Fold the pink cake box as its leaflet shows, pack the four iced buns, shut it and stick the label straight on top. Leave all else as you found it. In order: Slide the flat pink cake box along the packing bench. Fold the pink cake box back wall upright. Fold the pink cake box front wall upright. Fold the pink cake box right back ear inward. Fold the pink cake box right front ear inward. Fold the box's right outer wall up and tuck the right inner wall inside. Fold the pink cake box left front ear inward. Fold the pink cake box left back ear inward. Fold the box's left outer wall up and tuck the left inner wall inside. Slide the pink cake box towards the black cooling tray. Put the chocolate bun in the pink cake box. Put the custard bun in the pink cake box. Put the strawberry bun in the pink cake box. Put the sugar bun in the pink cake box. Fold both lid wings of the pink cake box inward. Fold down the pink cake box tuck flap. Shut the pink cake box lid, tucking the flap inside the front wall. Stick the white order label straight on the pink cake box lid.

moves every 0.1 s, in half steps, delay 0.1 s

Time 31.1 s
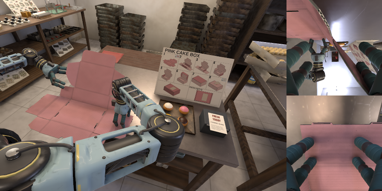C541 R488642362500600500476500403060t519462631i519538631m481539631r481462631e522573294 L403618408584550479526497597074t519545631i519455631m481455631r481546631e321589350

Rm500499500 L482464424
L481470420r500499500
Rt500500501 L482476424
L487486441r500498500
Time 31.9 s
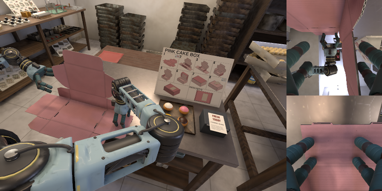C541 R488642362501600500476500403060t519462631i519538631m481539631r481462631e522574294 L399612391584550479526497597074t519545631i519455631m481455631r481547631e306588342

Lr500497500
hold
Ri500499501m500497500 Lr500497500
L504498499
Rm500497501 L504498501
Ri500498501 Lr500497500
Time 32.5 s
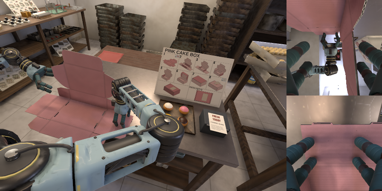C541 R488642362501600500476500403060t519462631i519538631m481539631r481462631e522574294 L399612391584549479526497596074t519545631i519455631m481455631r481546631e306588342

hold
hold
Rr500501500 L494506481515508500500t500506500i500494500m500494500r500503501
L487512464528516502500t500508500i500492500m500492500r500507501
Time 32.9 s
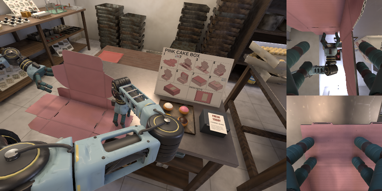C541 R488642362501600500476500403060t519462631i519538631m481538631r481462631e522574294 L399612391584549479526497596074t519545631i519455631m481454631r481545631e307588342

L481518458540524503500r500507501
Rt500499500i500498500 L480524460543526504500r500505500
L483532470543528506500
Rm500498500 L485538477543530511500
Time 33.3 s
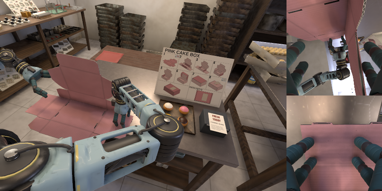C541 R488642362500600500476500403060t519462631i519538631m481538631r481462631e522574294 L396615385581555480537479591089t519553631i519448631m481447631r481556631e302587338

L487538485542530517500r500498501
L493534490540530522500r500497501
L496530495539528526500r500495501
L499526498538528529500r500494501
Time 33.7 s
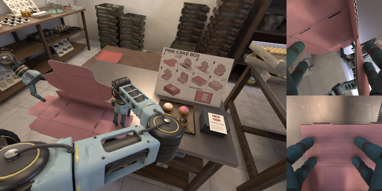C541 R488642362500600500476500403060t519462631i519538631m481538631r481462631e522574294 L393621383572567481554463576089t519553631i519447631m481447631r481557631e301586338

L502526499536530529500r500493501
L506524500534530530500
L509524504534532530500r500494501
L512522507532532530500
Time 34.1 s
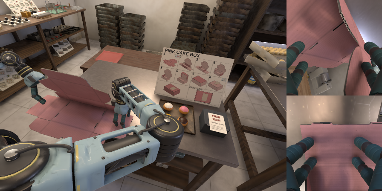C541 R488642362500600500476500403060t519462631i519538631m481538631r481462631e522574294 L393625383560578484568460561089t519553631i519447631m481447631r481554631e303585340

L513524509530534533500r500495500
L515526510528534533500
L517528514527534534500
Rt500500499 L517530516525534534500
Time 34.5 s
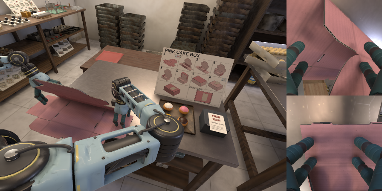C541 R488642362500600500476500403060t519462631i519538631m481538631r481462631e522574294 L395629385542590489585465538089t519553631i519447631m481447631r481552631e310586346

Rt500501500m500499500 L516528518523534537500
L513524517521534538500r500498501
L509516510519534538500
Ri500498500 L504512501519534536500r500498501
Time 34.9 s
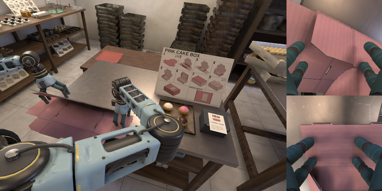C541 R488642362500600500476500403060t519462631i519538631m481538631r481462631e522574294 L396633388525596493595476521089t519553631i519447631m481447631r481552631e317585350

Rt500500501 L501516498515526529500r500498501
Rr500501501 L499524496r500498501
L501536496
L500542494
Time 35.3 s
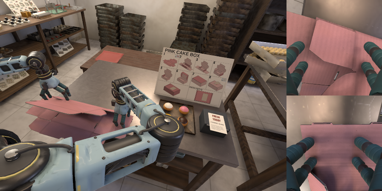C541 R488642362500600500476500403060t519462631i519538631m481538631r481462631e522574294 L396635388512599498599488507089t519553631i519447631m481447631r481557630e322584353

L502540493500502506500r500493502
Lr500489503
Rt500500499 Lr500486504
Lr500483504
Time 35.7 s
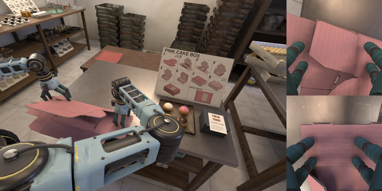C541 R488642362500600501476501403060t519462631i519538631m481538631r481462631e522574294 L395637388514599498599486508089t519553631i519447631m481447631r481563628e322585352

Lr500481505
Lr500479505
Rr500501500 Lr500478505
L502520493r500476505
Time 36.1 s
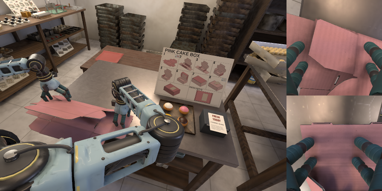C541 R488642362500600500476500403060t519462631i519538631m481538631r481462631e522574294 L396637388514599498599486508089t519553631i519447631m481447631r481561629e321585352

Rt500500501 Lr500475505
Rr500501500 Lr500473505
Lr500472505
Ri500498501 Lr500471504
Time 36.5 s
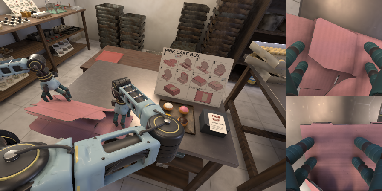C541 R488642362500600500476500403060t518462631i519538631m481538631r481462631e522574294 L396637388515599498599486508089t519553631i519447631m481447631r481560629e322585352

Lr500470504
Lr500469504
Lr500468503
Lr500467503
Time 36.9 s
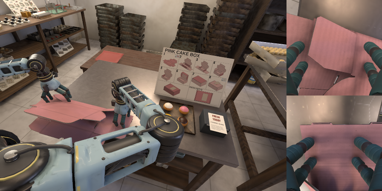C541 R488642362500600500476500403060t518462631i519538631m481538631r481462631e522574294 L396637388515599498599486508089t519553631i519447631m481447631r481559630e322585352

L498506499502506514500r500466502
Rm500500501 L499486504504510520500r500465502
L503464516500512523500r500465502
L506442529495510520500
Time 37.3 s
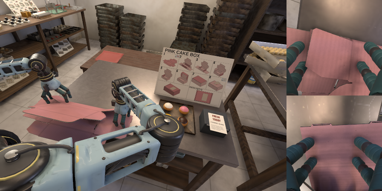C541 R488642362500600500476500403060t518462631i519538631m481539631r481463631e522574294 L396636389509600498600491504090t519553631i519447631m481447631r481536633e324584354

Rt501499500i500498500 L505438538486508508500r500489499
L498444542477504492500r500499500
Rm500498500 L489458541470498475500r500510500
L481470537469494465500r500517500
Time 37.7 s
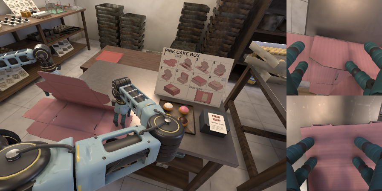C541 R488642362500600500476500403060t519462631i519538631m481539631r481463631e522574294 L396627395509599488600491502089t519553631i519447631m481447631r481529633e329580357

Rr500499500 L477480534471490458500r500520499
L475488530475488457500r500518498
L479496529476484455500r500513498
L486502529479482456500r500507499
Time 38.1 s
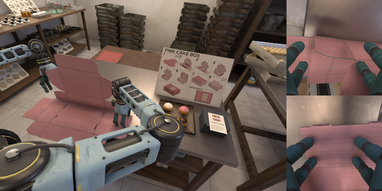C541 R488642362500600500476500403060t519462631i519538631m481538631r481462631e522574294 L393624399528593476596473509090t519553631i519447631m481447631r481549632e327581356

Rm500498500 L489508528479478456500
L492512529481476458500r500501500
L471510529484474467500
L436504531487472485500
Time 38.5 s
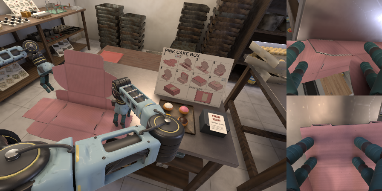C541 R488642361500600500476500403060t519462631i519538631m481538631r481462631e522574294 L392625403551580470586454524090t519553631i519447631m481447631r481553631e325584354

L404498534492470502500
L383492534494468514500
L398492528496474516500
L432494518
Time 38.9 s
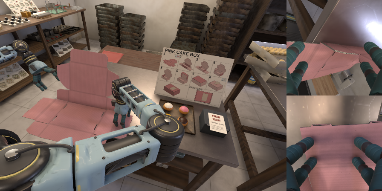C541 R488642361500600500476500403060t519462631i519538631m481538631r481462631e522574294 L378625408556579475580455539090t519553631i519447631m481447631r481553631e319584352

Ri500499501r500499501
hold
hold
Rm500498500
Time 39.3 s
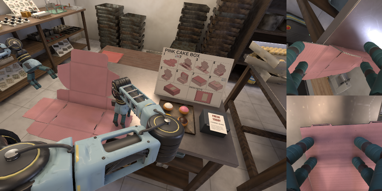C541 R488642362500600500476500403060t519462631i519538631m481538631r481462631e522574294 L372624410555580477580458543090t519553631i519447631m481447631r481553631e316582351

Rm500498500
Rt499500500 L506496498493492498500
L509492495484480496500
L513490494476470495500
Ri500499500r500498500 L515488494469464494500
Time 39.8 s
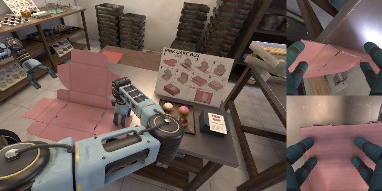C541 R488642362500600500476500403060t518462631i519538631m481537631r481463631e522574294 L372624410557579477577459549090t519553631i519447631m481447631r481553631e316582351

L517486493467462493500
Rm500499500 L519486492467462493500
L519486492467462493500
Rt500500501m500500501 L518486491467462493500
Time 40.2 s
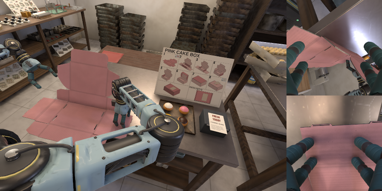C541 R488642362500600500476500403060t518462631i519538631m481537631r481462631e522574294 L375621409564573476564467570090t519553631i519447631m481447631r481553631e315583350

Rr500497501 L518486491466462491500
L518486491466460491500
Rt501500500 L517488493466460491500
L517486493467460493500
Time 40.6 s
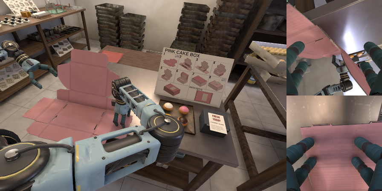C541 R488642362500600500476500403060t518462631i519538631m481537631r481461631e522573294 L377619408572566478546478586090t519553631i519447631m481447631r481553631e313584348

L516488491467462493500
Rm500501500r500499500 L518486491467462493500
L518486491466462491500
L519486492466462491500
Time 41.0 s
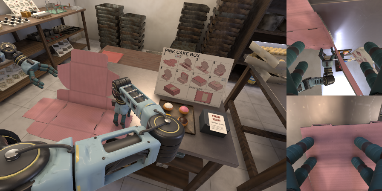C541 R488642362500600500476500403060t519462631i519538631m481537631r481462631e522574294 L380617406578560483526493596090t519553631i519447631m481447631r481553631e310586345

L518486491466460491500
L518486491467460493500
L518486491467460493500
Rr500499500 L518486491467462493500
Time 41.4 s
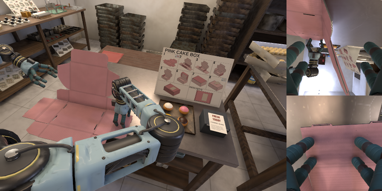C541 R488642362500600500476500403060t519462631i519538631m481537631r481462631e522574294 L383615405584554490505510599090t519553631i519447631m481447631r481553631e306586342

Ri500498501 L518486491466462491500
L518488491466462491500
Rm500502501 L519490492466462491500
L521490492467462493500
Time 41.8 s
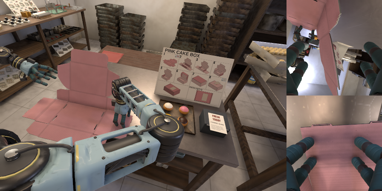C541 R488642362500600500476500403060t519462631i519538631m481537631r481462631e522574294 L385613404587550498486528595090t519553631i519447631m481447631r481553631e302585338

L532490489473468493500
Rt499500500m500502500 L550490485
Ri500498500 L568492482
L580494483
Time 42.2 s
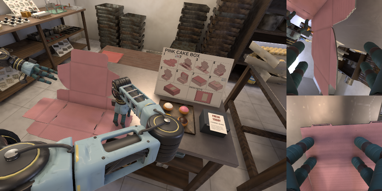C541 R488642362500600500476500403060t519462631i519538631m481537631r481461631e522574294 L390611403588547506472541587090t519553631i519447631m481447631r481553631e299585336

L584496482
Rr500500501 L586498481
Rr500500501 L566498477506506500500
Rr500500501 L535496469515518500500
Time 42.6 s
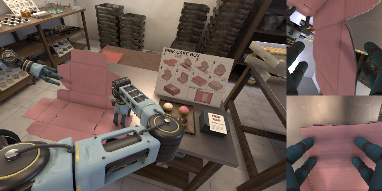C541 R488642362500600500476500403060t518462631i519538631m481538631r481462631e522574294 L403611400588547506472541587090t519553631i519447631m481447631r481553631e303586339

Rm500503500r500500499 L506496463523530500500
Rt501500500r500500499 L486496458529538500500
Rr500500499 L479496458531540499500
Rr500500501 L478498459533542499500
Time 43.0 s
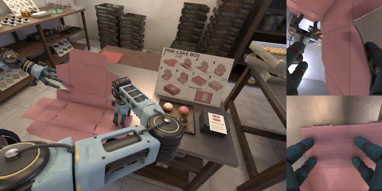C541 R488642362500600500476500403060t518462631i519538631m481538631r481462631e522574294 L404610395589546499485531594090t519553631i519447631m481447631r481554631e304587340

Rr500500501 L478500459533542499500r500499500
L478504459535540498500
Rt500500501 L478506459535538498500
L478508459537536500500
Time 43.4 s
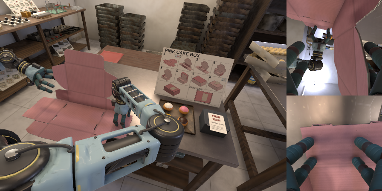C541 R488642362500600500476500403060t519462631i519538631m481538631r481462631e522574294 L400610388587547488506513599090t519553631i519447631m481447631r481553631e302587338

Ri500497501m500502501 L480510460538534501500
L483514461540530503500
L483518463543528504500
Ri500497500 L484526465543528506500
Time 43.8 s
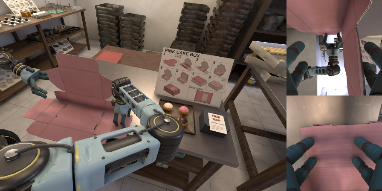C541 R488642362501600500476500403060t519462631i519538631m481539631r481462631e522574294 L397612382585550483523493597090t519553631i519447631m481447631r481553631e300587335

L483530472544528508500
Rm500501500 L485532477541528511500
L489532482540528515500
L490530488537528520500
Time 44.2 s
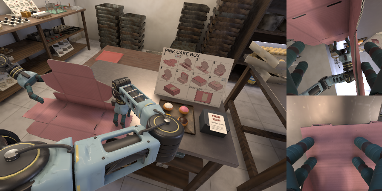C541 R488642362500600500476500403060t519462631i519538631m481539631r481462631e522574294 L394617378580557484537473589090t519553631i519447631m481447631r481553631e297585333

L494524493531522520500
hold
Rt500500499 L499508498
Lr500498501
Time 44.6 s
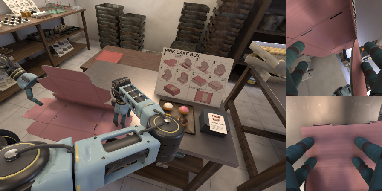C541 R488642362501600500476500403060t519462631i519538631m481539631r481462631e522574294 L393621377573567485549464579090t519553631i519447631m481447631r481554631e297585333

Rr500501500
hold
Rr500501500
L502504499508506506500
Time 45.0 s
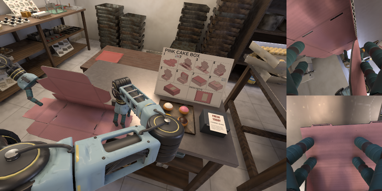C541 R488642362500600500476500403060t519462630i519538631m481539631r481462631e522574294 L393621377572567485550463578090t519553631i519447631m481447631r481553631e297585333

L499512498517514514500
Rm500500501 L502520499525522522500
Rt500500501 L504522499529526527500
Ri500497500 L507522502531528528500
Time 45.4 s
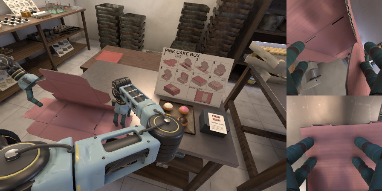C541 R488642362500600500476500403060t519462630i519538631m481538631r481462631e522574294 L392623377567573486558461571090t519553631i519447631m481447631r481553631e298585334

L507522502532530530500r500499500
Ri500497500m500501500 L510522505530532531500
Rm500500499 L511524509526532532500
Rm500499500 L514526513524532533500
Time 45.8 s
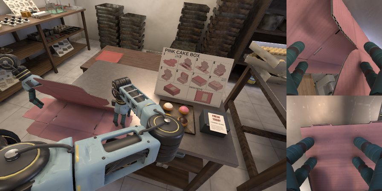C541 R488642362500600500476500403059t519462631i519537631m481538631r481462631e522574294 L393627378552584489574461554090t519553631i519447631m481447631r481553631e302586338

Rm500499500 L517526514524532533500
L515526516523534535500r500498500
Ri500499500r500500501 L513522517521534536500
Ri500499501 L510520514519534536500
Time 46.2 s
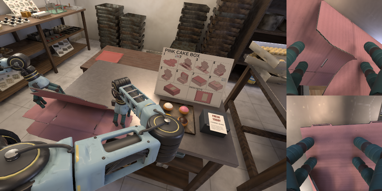C541 R488642362501600500476500403059t519462631i519537631m481538631r481462631e522574294 L394631380535593492588469536090t519553631i519447631m481447631r481553631e309587344

L507516510517534537500r500498500
Rm500499501r500499500 L506516505516530535500
L502518499513524530500
Ri500500501 L501524498508516521500
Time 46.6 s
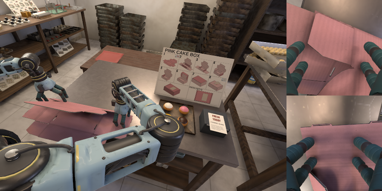C541 R488642362500600500476500403059t519462631i519537631m481538631r481462631e522574294 L395633382517598496597484518090t519553631i519447631m481447631r481554631e317587350

Rt500499500 L499532496504510513500
L500540494
L502548493r500492502
Ri500501500 L502546491r500489503
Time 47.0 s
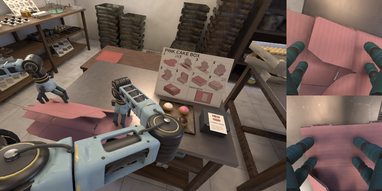C541 R488642362500600500476500403059t519462631i519537631m481538631r481462631e522573294 L395636383513599498598487513090t519553631i519447631m481447631r481562627e319587350

Lr500485505
Lr500480506
Ri500502500 Lr500477507
Lr500474507
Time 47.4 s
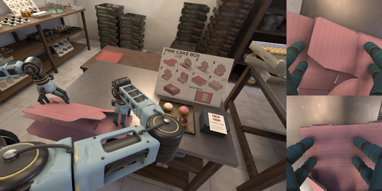C541 R488642362500600500476500403059t519462631i519537631m481538631r481462631e522574294 L394638383515599498598485514090t519553631i519447631m481447631r481566626e318588350

Lr500471508
Ri500503500 Lr500469507
Lr500467507
Rt500500501 L503512495501506516500r500465506
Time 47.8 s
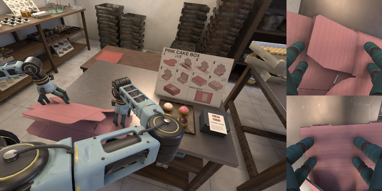C541 R488642362500600500476500403059t519462631i519537631m481538631r481462631e522574294 L395638382516599498598485513090t519553631i519447631m481447631r481564628e318588350

Ri500503500m500500499 L502490499502510520500r500463506
L503468510501512525500r500462505
L504448520497512524500r500464503
Rt500499500i500501501 L503436532489510514500
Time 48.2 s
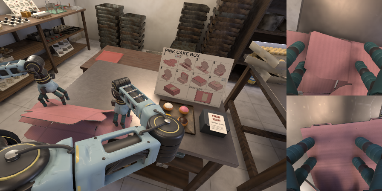C541 R488642362501600501476501403060t518463631i519539631m481539630r481461631e522574294 L395636383509600498599491510090t519553631i519447631m481447631r481539634e321587351

Rm500499501r500501500 L497440540480506497500r500492499
Ri500500501 L489452541474500481500r500503499
L482464539472496467500r500513499
Rt501499500 L477476534473490458500r500521498
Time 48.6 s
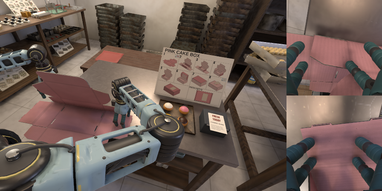C541 R488642362501600500476500403060t518463631i519539631m481539631r481462631e522574294 L394627389511599487599490508090t519553631i519447631m481447631r481529633e325583355

Ri500499501 L476484532476488455500r500521498
Rt501498500 L477492530478484454500r500516498
L481498528480482454500
Rm500499500 L488506529480480454500
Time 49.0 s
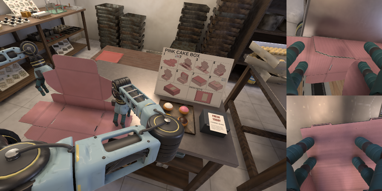C541 R488642362500600500476500403061t519462631i519539631m481538631r481461631e522574294 L391624394534591476594469517090t519553631i519447631m481447631r481551631e321584352

Ri500499500 L489512528480476454500
Rr500502500 L471510529484474465500
L436506529489470482500
Ri500498500 L402498529492468500500
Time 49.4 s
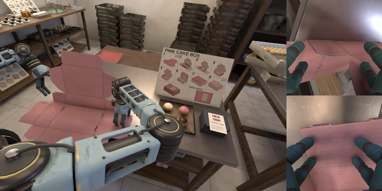C541 R488642362500600500476500403061t519462631i519539631m481538631r481461631e522574294 L389625398556578473582452531090t519553631i519447631m481447631r481553631e317587349

L381492528493468512500
Rr500503500 L396492522494474514500
Rm500499501 L431492514
hold
